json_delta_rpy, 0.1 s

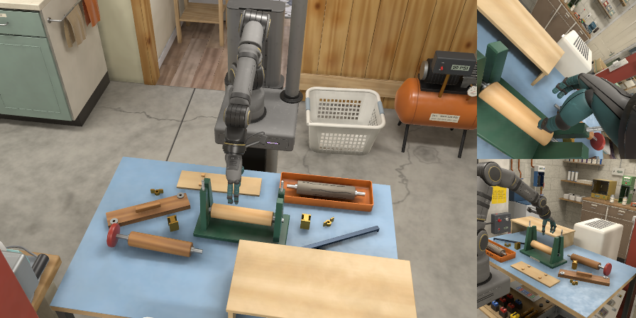R 552 42 1028, 0 2 -100, 100 -4 0, 55, tips 13 6 105, 20 73 105, 5 73 106. Base. Camera 1471 199 2024, -72 -12 -68, -16 99 0

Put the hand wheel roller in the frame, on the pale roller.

{"arm": {"position": {"x": 10.5, "y": -19.5, "z": 15.9}, "rotation": {"roll": -0.5, "pitch": 0.0, "yaw": 0.0}, "grip": 0.67}}
